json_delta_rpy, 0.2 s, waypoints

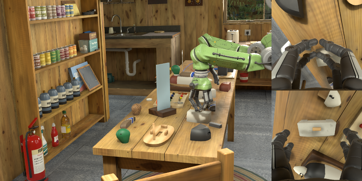R 418 -419 889, 0 0 -100, 99 14 0, 125, tips 18 -71 147, 18 70 147, -18 70 147, -18 -70 147. L 549 121 891, 0 0 -100, 74 -67 0, 2, tips 18 13 145, 18 -5 144, -18 -7 146, -18 7 146. Base. Camera 858 1731 1375, -1 -97 -23, -100 2 -4

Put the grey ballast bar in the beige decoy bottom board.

{"right": {"position": {"x": 0.0, "y": -0.1, "z": 0.1}, "thumb": {"thumb_x": 0.0, "thumb_y": 0.1, "thumb_z": 0.0}, "index": {"index_x": 0.0, "index_y": 0.4, "index_z": -0.1}, "middle": {"middle_x": 0.0, "middle_y": 0.4, "middle_z": -0.1}, "ring": {"ring_x": 0.0, "ring_y": 0.2, "ring_z": -0.2}}, "left": {"position": {"x": -0.1, "y": 0.0, "z": 0.0}, "grip": 0.05, "thumb": {"thumb_x": 0.0, "thumb_y": 1.0, "thumb_z": 2.0}, "index": {"index_x": 0.0, "index_y": -2.0, "index_z": 3.0}, "middle": {"middle_x": 0.0, "middle_y": 2.0, "middle_z": 1.0}, "ring": {"ring_x": 0.0, "ring_y": -2.0, "ring_z": 1.0}}}
